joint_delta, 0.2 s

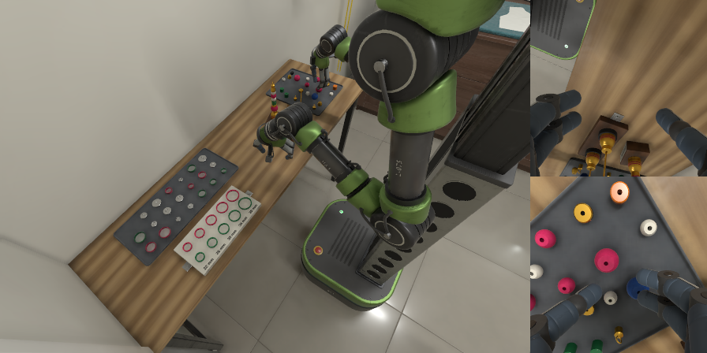R joints 11 -8 114 -14 -69 -158, 460 -318 886, 0 1 -100, -85 53 0, 33, tips 0 -25 145, 12 25 146, -12 25 146. L joints -13 -25 135 -12 -69 -140, 376 144 936, 10 -25 -96, 93 37 0, 71, tips 0 45 145, 12 -43 146, -12 -43 147. Torso joints 683. Base. Camera 29 603 1629, 38 -42 -82, -82 -57 -8

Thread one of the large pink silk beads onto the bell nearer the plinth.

R530507463503536493493t500499501i500499501m500499501 L500500500500500500501t500500500i500500500m500500500 B500500500
